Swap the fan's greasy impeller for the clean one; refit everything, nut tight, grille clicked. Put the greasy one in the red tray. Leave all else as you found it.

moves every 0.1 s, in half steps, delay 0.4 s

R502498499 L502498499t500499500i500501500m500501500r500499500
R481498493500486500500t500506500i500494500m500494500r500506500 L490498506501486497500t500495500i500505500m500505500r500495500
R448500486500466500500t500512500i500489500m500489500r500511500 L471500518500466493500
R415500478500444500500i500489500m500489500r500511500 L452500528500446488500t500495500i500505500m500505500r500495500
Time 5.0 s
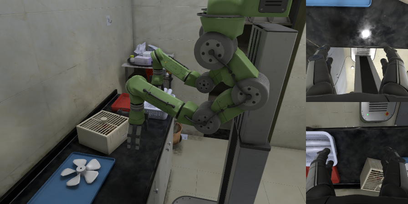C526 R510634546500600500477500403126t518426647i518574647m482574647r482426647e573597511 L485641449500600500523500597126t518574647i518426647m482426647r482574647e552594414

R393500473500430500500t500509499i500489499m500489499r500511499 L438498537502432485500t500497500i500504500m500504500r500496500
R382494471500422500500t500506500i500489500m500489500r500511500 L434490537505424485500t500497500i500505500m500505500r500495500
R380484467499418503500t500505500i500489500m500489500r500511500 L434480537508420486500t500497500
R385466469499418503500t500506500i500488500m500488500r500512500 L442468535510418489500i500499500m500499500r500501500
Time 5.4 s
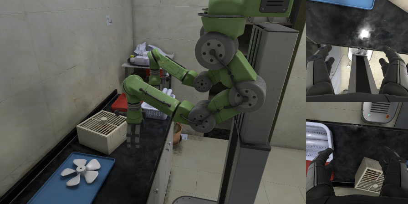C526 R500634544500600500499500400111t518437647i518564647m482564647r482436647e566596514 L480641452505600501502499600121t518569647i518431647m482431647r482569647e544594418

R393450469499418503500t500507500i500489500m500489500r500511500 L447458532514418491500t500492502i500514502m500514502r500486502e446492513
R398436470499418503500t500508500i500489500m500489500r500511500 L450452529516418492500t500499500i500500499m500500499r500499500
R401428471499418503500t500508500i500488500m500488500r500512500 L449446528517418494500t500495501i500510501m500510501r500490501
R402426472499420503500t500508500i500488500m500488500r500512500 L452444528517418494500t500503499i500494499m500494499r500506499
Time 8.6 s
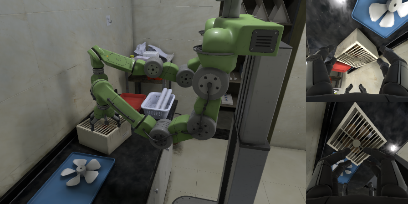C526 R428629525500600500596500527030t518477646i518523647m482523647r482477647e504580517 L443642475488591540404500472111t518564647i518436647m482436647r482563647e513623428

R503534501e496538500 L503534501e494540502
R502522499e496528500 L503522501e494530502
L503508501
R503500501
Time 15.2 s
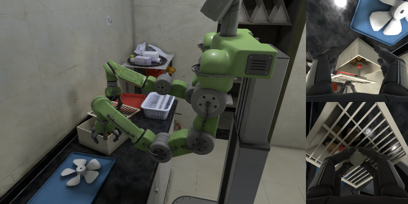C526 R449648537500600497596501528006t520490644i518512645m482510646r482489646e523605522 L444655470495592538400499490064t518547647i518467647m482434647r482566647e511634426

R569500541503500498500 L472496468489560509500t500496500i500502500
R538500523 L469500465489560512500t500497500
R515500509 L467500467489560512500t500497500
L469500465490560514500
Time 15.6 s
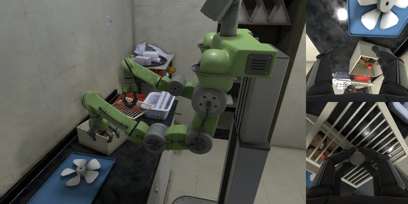C526 R470648550499600499596501528006t520490644i518512645m482509646r482489645e539608524 L440652465505595531405496530054t518543647i518472647m482433647r482566647e505623427

L469500465491560513500t500498500
L470500464491560513500t500493500
L471500466489558512500t500490500
L470500467490558514500t500496500i500501500m500501500r500499500
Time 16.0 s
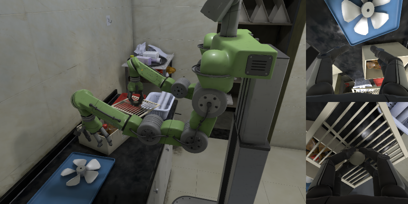C526 R475648553500600500596500528006t521490644i518512645m482508645r482490645e542610524 L433652457509598519430492571049t518539647i518473647m482432647r482566647e500613427

L470500467491560513500t500494498i500512497m500516502r500484502
L472502468490558511500t500497500i500500499m500502500r500499500
Re497502502 L473502469490554511500t500496500i500498500m500504499r500496499e493476500
L479508475492544510500m500504499r500496499
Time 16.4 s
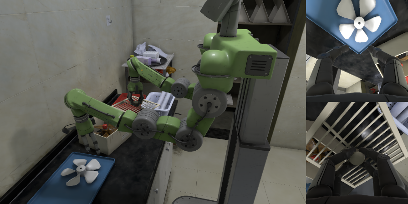C526 R475648553500600500596500528006t521490644i518512645m482508645r482490645e542610524 L427653451507599510462494592042t518531647i518473647m482432647r482566647e496607427

L485514481495534508500m500509499r500491499
L492526488496520505500m500511500r500489500
L495526492498510504500m500511500r500489500
L500518496m500512500r500488500
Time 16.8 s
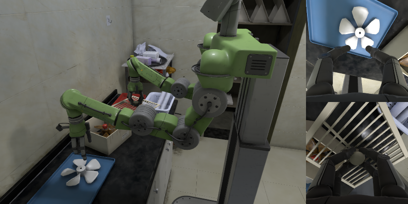C526 R475648553500600500596500528006t521490644i518512645m482508645r482490645e542610524 L420654444502600502499498600037t518527647i518474646m482440647r482558647e494603427

Lm500511500r500488500
Lm500512500r500488500
Lm500512500r500488500
Rt497524486i501461473m501464473r501537474 Lm500512500r500489500
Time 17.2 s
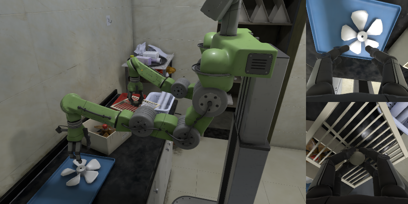C526 R475648553500600500596500528006t521490644i518512645m482508645r482490645e542610524 L419659443501600500510500600037t518527647i518473646m482453647r482545647e494606426

Lm500506500r500495500
Lm500505500r500496500 B500499496
Lt500493499i500509498m500510498r500490498 B500495484
Lt500499500i500499500m500504500r500498500 B500489468
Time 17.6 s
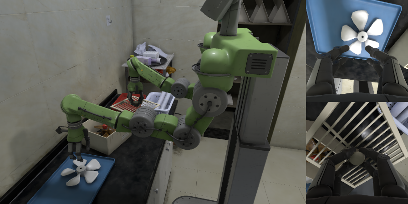C526 R475648553500600500596500528006t521490644i518512645m482508645r482490645e542610524 L419659443500600500509500600037t518527647i518473646m482467647r482532647e494606426

Lt500501500 B500482451
B500478439
R506500508 Li500498501 B500476432
Lm500499500 B500475430
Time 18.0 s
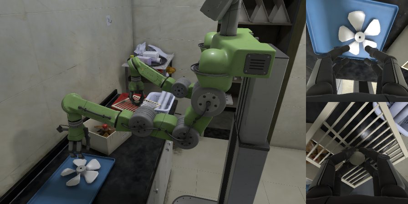C526 R479648559500600500597500524006t521490644i518512645m482508645r482490645e545610528 L419659451500600500514500599030t518523646i518477646m482475646r482524646e493606432

B499476432
B499479440
B499484452
B500489468
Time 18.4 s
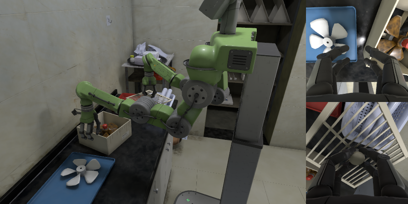C526 R503648587500600500600500505006t521490644i518512645m482508645r482490645e562610543 L423659492500600500532500595038t518527646i518473647m482474647r482527647e493606459

B500495485
Ri501460472m501464473r501537474
Ri501460472m501464473r501537474
Ri501460472m501464473r501537474
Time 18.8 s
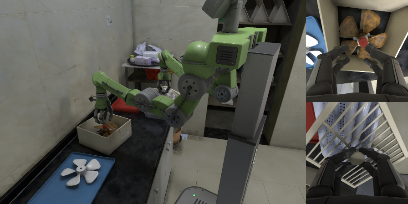C526 R525648604500600499600500491006t521490644i518512645m482508645r482490645e576610551 L432658521500600499545501589038t518527646i518473647m482473647r482527647e496606478

Ri501460472m501464473r501537474
Ri501460472m501464473r501537474
Ri501460472m501464473r501537474
Ri501460472m501464473r501537474
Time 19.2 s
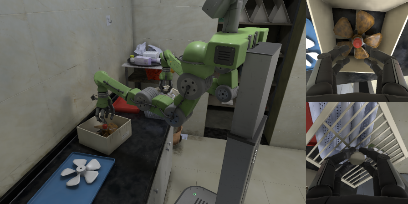C526 R525648603500600500600500491006t521490644i518512645m482508645r482490645e577610552 L432659521500600500545500589038t518527646i518473647m482473647r482527647e496606479

Ri501460472m501464473r501537474
Ri501460472m501464473r501537474
Ri501460472m501464473r501537474
Ri501460472m501464473r502537474 L502504497500510500500
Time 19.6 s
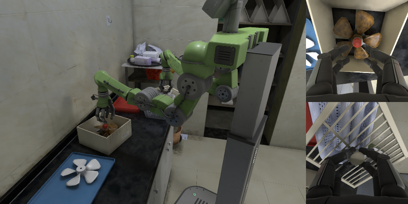C526 R526648604500600500600500490006t521490644i518512645m482508645r482490645e577610552 L432659522500600500546500589038t518527646i518473647m482473647r482527647e496606479

Ri502460473m502464473r502537475 L502518494500528500500
Ri502460473m502464473r502537475 L500528493500540500500
Ri502460473m502464473r502537475 L499530492502538501500
Ri502460473m502464473r502537475 L499530494502528501500
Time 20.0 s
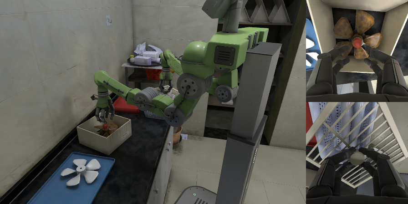C526 R525648604500600500600500490006t521490644i518512645m482508645r482490645e577610552 L432659522500600500548500588038t518527646i518473647m482473647r482527647e496606479

Ri502460473m502464473r502537475 L501530496
Ri502460473m502464473r502537475 L502530497
Ri502460473m502464473r502537475 L504528498
Ri502460472m502464473r502537475 L503524500
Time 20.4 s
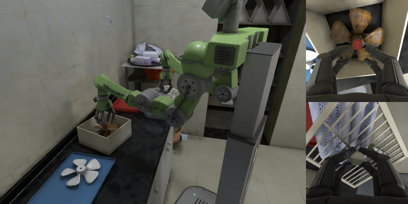C526 R525648604500600500600500490006t521490644i518512645m482508645r482490645e577610552 L432665521500600500568500573038t518527646i518473647m482473647r482527647e496608478

Ri502460472m502464473r502537475
Ri502460472m502464473r502537475 L501502498500500500500
Ri502460472m502464473r502537475
Rt496524487i502460472m502464473r502537475
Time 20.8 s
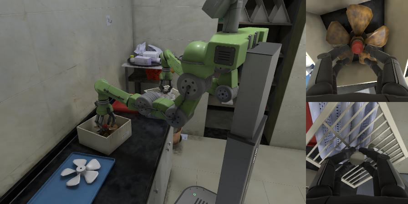C526 R526648604500600500600500490006t521490644i518512645m482508645r482490645e577610552 L432671521500600500569500572038t518527646i518473647m482473647r482527647e497612478

Ri502460472m502464473r502537475 Lt500495500i500506500m500505500r500494500
Ri502460472m502464473r502537475 Lt500490500i500511500m500511500r500489500
Ri502460472m502464473r502537475 Lt500496499i500506498m500506498r500494498
Ri502460472m502464473r502537475 Lt500484495i500524491m500524491r500476491
Ri502460472m502464473r502537475 Lt500472485i500540476m500539477r500462477
Ri502460472m502464473r502537475 L501496498t500462477i500550464m500546466r500454466
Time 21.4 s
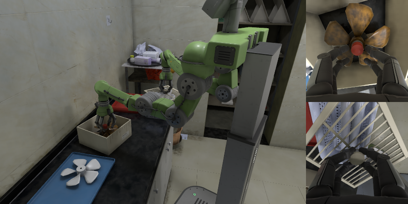C526 R526648604500600500600500490006t520490645i518512645m482508645r482490645e577610552 L432672521500600500569500572029t518522646i518477647m482477647r482523647e497612478

Ri502460472m502464473r502537475 L501496498500498500500m500533474r500467474
Ri502460472m502464473r502537475 L503494500500492500500t500462477i500550463m500534474r500466474
Ri502460472m502464473r502537475 L503494500500482500500t500463478m500534475r500466475
Ri502460472m502464473r502537475 L504494501502472501500
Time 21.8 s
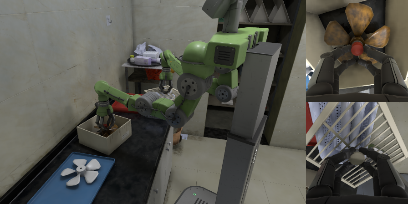C526 R525648604500600500600500490006t520490645i518512645m482508645r482490645e577610552 L432672521500600500569500572021t518519646i518482646m482495640r482505640e497612478

Ri502460472m502464473r502537475 L506494502502464501500
Ri502460472m502464473r502537475 L505494504502458501500
Ri502460472m502464473r502537475 L505494504500456500500
Ri502460472m502464473r502537475 L505494504500454500500
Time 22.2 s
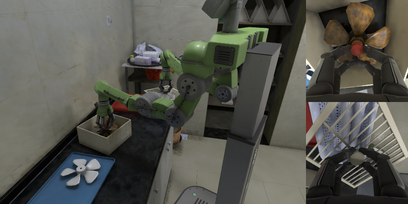C526 R525648604500600500600500490006t520490645i518512645m482508645r482490645e577610552 L432672521501600500563500578020t518518645i518482645m482496640r482505640e497612478

Ri502460472m502464473r502537475 L503494502502460501500
Ri502460472m502464473r502537475 L502494501500478503500
Ri502460472m502464473r502537475
Ri502460472m502464473r502537475
